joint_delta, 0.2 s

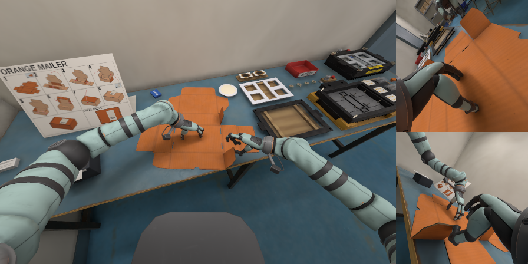R joints 16 54 -25 114 119 -39 -37, 413 -129 75, 7 63 -77, 50 65 58, 27, tips 15 13 90, 13 70 91, 5 37 63. L joints 58 36 -56 88 94 -65 -12, 499 28 13, 1 -1 -100, -18 98 -1, 69, tips 12 3 104, 17 -80 105, 4 -78 104. Torso joints 204. Base. Head 0 46. Camera 156 -2 553, 56 0 -83, 0 -100 0

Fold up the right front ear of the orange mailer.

R543509451521415543574502t499497500i500500500m500500499 L493493497485498505486499t501497501i500501500m500497501 T499 B500500500
